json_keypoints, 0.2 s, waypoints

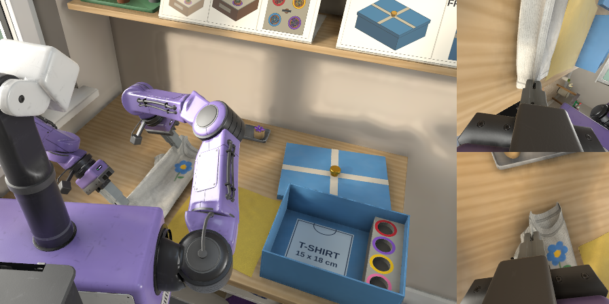R 616 -90 52, 23 -38 -90, -42 -87 26, 4. L 355 10 49, -25 -69 -68, -23 -64 74, 3. Base. Camera -364 -311 841, 77 4 -64, 7 -100 1
{"right": {"points": [587.8, -44.6, 159.9, 620.7, -79.5, 49.3, 610.7, -100.3, 55.4]}, "left": {"points": [384.5, 93.0, 130.3, 352.0, 2.5, 57.6, 357.4, 17.2, 40.5]}, "base": [0.0, 0.0, 0.000]}

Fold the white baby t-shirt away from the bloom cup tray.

{"right": {"points": [592.1, -31.6, 151.7, 625.0, -66.7, 41.1, 615.2, -87.2, 47.2]}, "left": {"points": [388.7, 105.7, 121.5, 356.3, 15.7, 48.3, 360.9, 28.3, 33.5]}, "base": [0.0, 0.0, -0.001]}
